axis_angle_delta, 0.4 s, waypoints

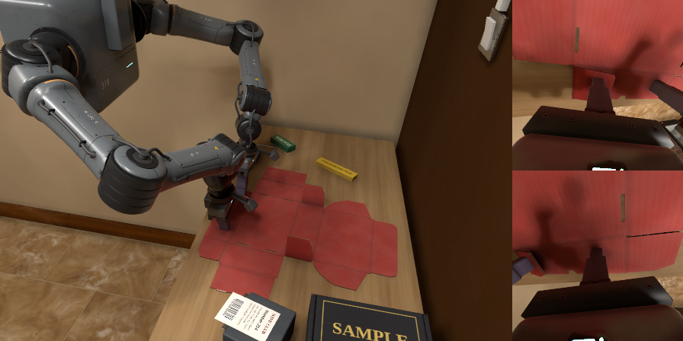R 399 -103 15, 2 18 -98, -9 -98 -18, 0. L 415 43 29, -2 -21 -98, -9 -97 22, 0. Base. Camera 614 -931 797, -13 81 -57, 98 19 4

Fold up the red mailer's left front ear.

right position: -0.3 -3.8 1.9; rotation: -1.00 0.08 0.00 2.9
left position: -0.1 -0.3 -1.3; rotation: 0.99 -0.15 0.00 3.0
base: 0.0 0.0 0.0
